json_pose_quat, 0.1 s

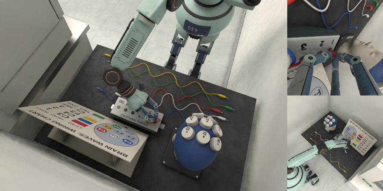R 656 -27 81, 20 75 -63, 14 61 78, 8, tips 0 -18 146, 7 6 145, -7 5 145. Base. Camera 897 37 839, -39 -17 -91, -39 92 -1
{"arm": {"position": [0.656, -0.027, 0.081], "rotation": [0.062, 0.106, 0.896, 0.427], "gripper": 0.008, "thumb": [0.000, -0.018, 0.146], "index": [0.007, 0.006, 0.145], "middle": [-0.007, 0.005, 0.145]}, "base": [0.000, 0.000, 0.000]}

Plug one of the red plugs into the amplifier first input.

{"arm": {"position": [0.656, -0.028, 0.068], "rotation": [0.060, 0.107, 0.897, 0.424], "gripper": 0.000, "index": [-0.006, -0.001, 0.137], "middle": [0.006, -0.003, 0.136]}}
